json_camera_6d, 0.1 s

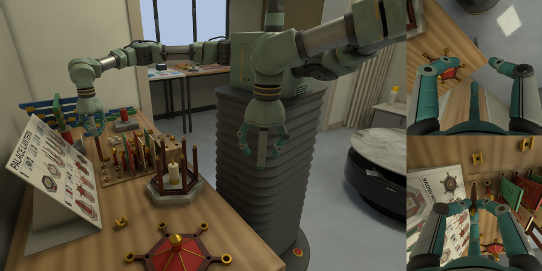R -424 -9 919, 2 91 42, 99 4 -13, 9, tips 0 -14 146, 9 5 146, -11 7 146. L 145 51 586, 2 91 42, 96 -13 25, 62, tips 0 39 147, 33 -20 147, -34 -19 147. Base. Camera 532, -2 -91 -41
{"right": {"position": [-0.424, -0.009, 0.919], "rotation": [0.139, -0.414, 0.899, 0.990, 0.039, -0.135], "gripper": 0.009, "thumb": [0.000, -0.014, 0.146], "index": [0.009, 0.005, 0.146], "middle": [-0.011, 0.007, 0.146]}, "left": {"position": [0.145, 0.051, 0.586], "rotation": [-0.279, -0.395, 0.875, 0.960, -0.133, 0.246], "gripper": 0.062, "thumb": [0.000, 0.039, 0.147], "index": [0.033, -0.020, 0.147], "middle": [-0.034, -0.019, 0.147]}, "base": [0.000, 0.000, 0.000]}

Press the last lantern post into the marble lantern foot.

{"right": {"position": [-0.425, -0.055, 0.899], "rotation": [0.139, -0.415, 0.899, 0.990, 0.038, -0.135], "gripper": 0.030, "thumb": [0.000, 0.014, 0.127], "index": [-0.025, -0.015, 0.113], "middle": [0.023, -0.013, 0.114]}, "left": {"position": [0.145, 0.050, 0.586], "rotation": [-0.279, -0.394, 0.876, 0.960, -0.133, 0.246], "gripper": 0.062, "thumb": [0.000, 0.039, 0.147], "index": [0.033, -0.020, 0.147], "middle": [-0.035, -0.019, 0.147]}, "base": [0.000, 0.000, 0.000]}
